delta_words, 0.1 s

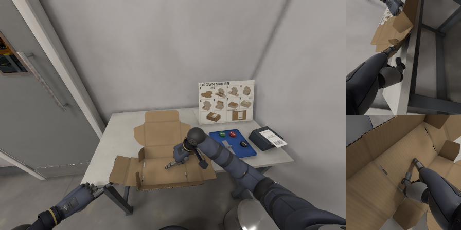R 67 579 328, 33 90 30, -90 39 -18, 0, tips 31 83 87, 27 150 88, 6 40 64, -10 38 58, -21 38 55. L -345 599 181, -3 80 60, -80 35 -49, 0, tips 31 -83 87, 26 -140 101, 6 -40 64, -9 -38 59, -21 -37 54. Base. Camera 1381, 0 64 77, 100 0 0

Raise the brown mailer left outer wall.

R right 3 down 6 away 2 tipaway 1 tipright 3t500500500i500492511m500500500r500500500l501500500 L right 14 up 30 away 18 tipnear 3 cw 5 tipleft 2t500500500i498493491m500500501r500500500l501500500 B500500500
